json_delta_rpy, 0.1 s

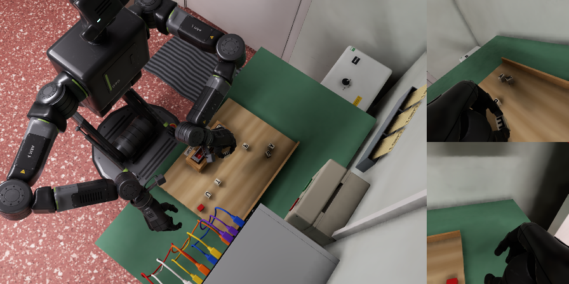R 518 -263 940, 31 43 -85, 81 -59 0, 19, tips 15 23 124, 15 71 126, 6 43 74, -10 40 66, -22 39 60. L 512 29 918, 25 -6 -97, -40 -91 -5, 9, tips 15 -29 124, 16 -61 125, 6 -46 63, -10 -43 56, -22 -41 51. Base. Camera 724 -405 2246, -19 31 -93, 80 60 3

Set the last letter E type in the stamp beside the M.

{"left": {"position": {"x": -4.2, "y": -1.6, "z": 2.5}, "rotation": {"roll": 0.2, "pitch": 0.0, "yaw": -4.2}, "grip": 0.00}}
